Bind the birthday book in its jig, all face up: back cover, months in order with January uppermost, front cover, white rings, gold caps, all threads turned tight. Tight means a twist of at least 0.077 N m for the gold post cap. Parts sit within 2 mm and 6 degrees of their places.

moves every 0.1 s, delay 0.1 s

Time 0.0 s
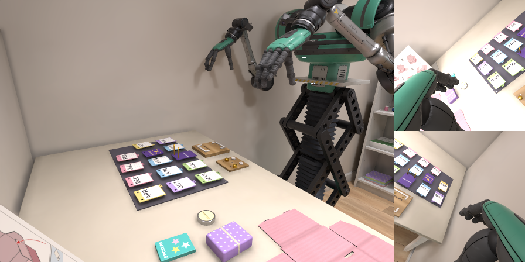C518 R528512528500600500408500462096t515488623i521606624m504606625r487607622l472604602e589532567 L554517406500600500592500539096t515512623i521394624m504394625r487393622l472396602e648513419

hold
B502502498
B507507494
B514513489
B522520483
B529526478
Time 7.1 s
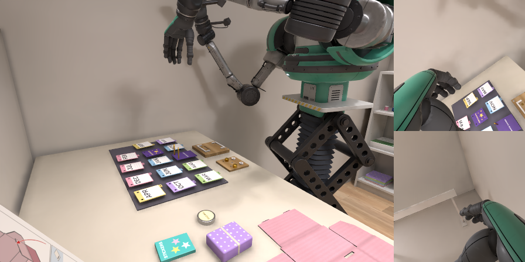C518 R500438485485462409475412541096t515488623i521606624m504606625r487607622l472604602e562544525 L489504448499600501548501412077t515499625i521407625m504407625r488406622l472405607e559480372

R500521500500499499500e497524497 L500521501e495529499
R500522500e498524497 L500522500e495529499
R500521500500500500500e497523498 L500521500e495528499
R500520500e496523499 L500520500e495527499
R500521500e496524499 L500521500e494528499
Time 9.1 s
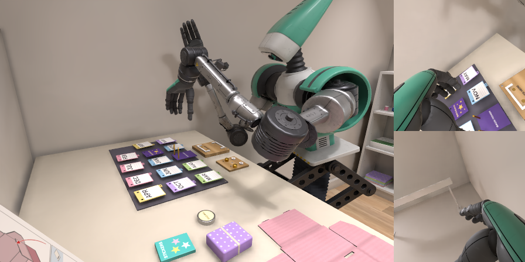C518 R500483484484462409473413541096t515488623i521606624m504606625r487607622l472604602e551595526 L489549448499600501548501412077t515499625i521407625m504407625r488406622l472405607e546541369

R502520501500500501500e489525509 L501520501e489530501
R502518500e487524511 L500518501e488530502
R502515500e484522513 L501515500e487529502
R502511500e483517512 L501510500e488524503
R503506500e489511509 L502505500e491517503
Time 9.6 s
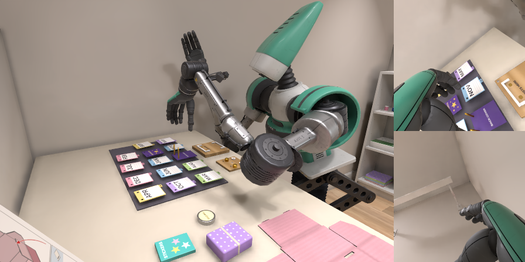C518 R500492485484462409474412541096t515488623i521606624m504606625r487607622l472604602e545607532 L489558448499600501548501412077t515499625i521407625m504407625r488406622l472405607e540557370

R504501501499500501500e495504505 L502501500499500501500e496508503
R504498501e500500502
hold
L500502500
hold
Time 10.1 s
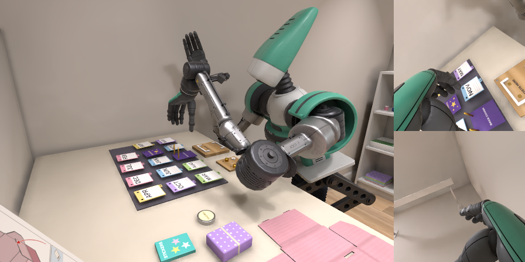C518 R502492485485461409475413541096t515488623i521606624m504606625r487607622l472604602e541610535 L490558448497600500548501412077t515499625i521407625m504407625r488406622l472405607e538561370

hold
Le503492494
Le507480487
L500500500e510473484
Le511472485
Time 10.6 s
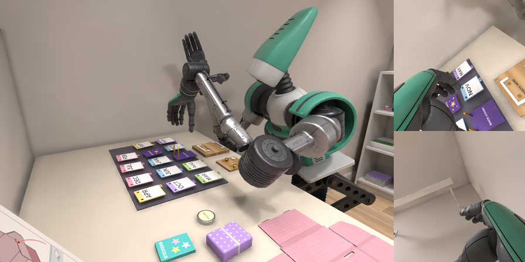C518 R501492485485461409475413541096t515488623i521606624m504606625r487607622l472604602e542610534 L490559448498600500548501412077t515499625i521407625m504407625r488406622l472405607e539557368

Le511472487
Le511473488
Le510475491
hold
hold
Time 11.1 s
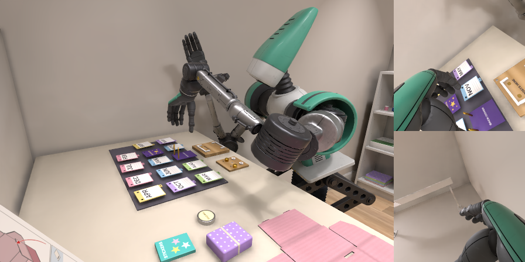C518 R501493485485461409474413541096t515488623i521606624m504606625r487607622l472604602e542610534 L489559448498600500548501412077t515499625i521407625m504407625r488406622l472405607e544543362

hold
hold
Lt500496500i500504501m500504500r500493500l499490495
Lr499484497l498492496
Li500503500r499484496l498493496
Lr499484495l497493496
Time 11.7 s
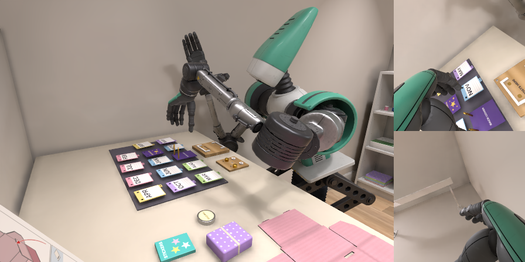C518 R501492485485461409474413541096t515488623i521606624m504606625r487607622l472604602e542610535 L489559448498600500548501412072t515497625i521410626m504410625r487398621l471398604e545542362

Lr499488496l497491494
Lr499491497l497491494
Lr499493497l498494495
Lr499494498
Lr500495498
